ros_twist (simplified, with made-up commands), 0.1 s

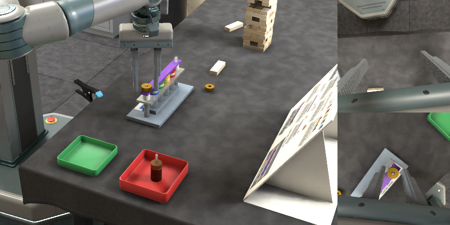R 549 -314 108, 0 0 -100, -91 -41 0, 41. L 455 147 151, 0 0 -100, 0 100 0, 128. Camera 1017 -1490 843, -27 79 -54, 94 34 2

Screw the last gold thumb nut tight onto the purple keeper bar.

right_twist: {linear: {x: 0.004, y: 0.002, z: 0.059}, angular: {x: 0.00, y: 0.00, z: 0.00}}
right_gripper: {position: 0.041}
left_twist: {linear: {x: 0.000, y: 0.000, z: 0.000}, angular: {x: 0.00, y: 0.00, z: 0.00}}
left_gripper: {position: 0.128}
